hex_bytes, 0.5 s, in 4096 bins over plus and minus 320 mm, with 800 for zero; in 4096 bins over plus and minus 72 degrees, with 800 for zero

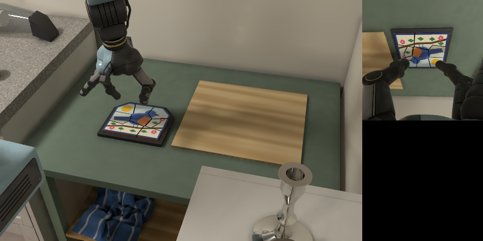R -162 685 948, 7 99 13, -94 2 35, 59, tips 0 -42 176, 30 125 157, 0 40 178, -30 125 157. Camera 1587, -2 63 77, 100 3 0

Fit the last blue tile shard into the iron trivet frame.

85880A6EF8187268059AB800800800800800800800800800800800800
